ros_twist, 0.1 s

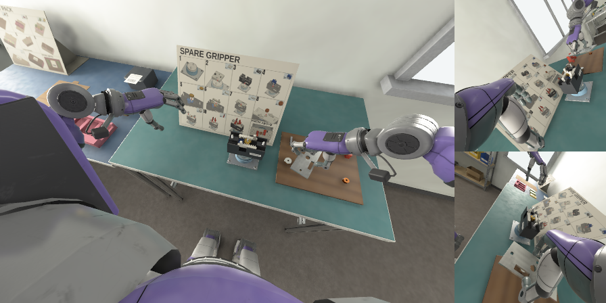R 355 -171 966, 0 -4 -100, 37 93 -3, 32, tips 17 15 109, 16 79 109, 6 45 65, -10 42 57. L 355 274 1027, 26 -23 -94, -71 61 -35, 74, tips 15 -2 125, 21 -91 126, 4 -92 125, -13 -92 122. Base. Head 15 61. Camera 85 17 1402, 47 13 -87, 26 -97 0

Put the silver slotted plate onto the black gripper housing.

right_twist: {linear: {x: 0.015, y: 0.137, z: 0.080}, angular: {x: -0.03, y: 0.00, z: -0.87}}
right_gripper: {position: 0.016}
right_thumb: {thumb_x: 0.000, thumb_y: 0.000, thumb_z: 0.000}
right_index: {index_x: 0.000, index_y: 0.000, index_z: 0.000}
right_middle: {middle_x: 0.000, middle_y: 0.000, middle_z: 0.000}
right_ring: {ring_x: 0.000, ring_y: 0.000, ring_z: 0.000}
left_twist: {linear: {x: 0.000, y: 0.000, z: 0.000}, angular: {x: 0.00, y: 0.00, z: 0.00}}
left_gripper: {position: 0.074}
left_thumb: {thumb_x: 0.000, thumb_y: 0.000, thumb_z: 0.000}
left_index: {index_x: 0.000, index_y: 0.000, index_z: 0.000}
left_middle: {middle_x: 0.000, middle_y: 0.000, middle_z: 0.000}
left_ring: {ring_x: 0.000, ring_y: 0.000, ring_z: 0.000}
cmd_vel: {linear: {x: 0.000, y: 0.000}, angular: {z: 0.00}}
head: {pan: 0.00, tilt: 0.00}
